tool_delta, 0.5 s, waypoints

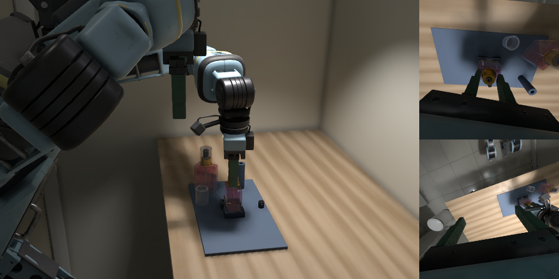R -50 223 730, 0 100 0, -5 0 100, 110. L 57 480 945, 1 100 0, 1 0 100, 35. Camera 1379, 0 38 93, 100 0 0

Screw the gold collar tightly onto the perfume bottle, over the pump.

R500500500 L500500500500501367500
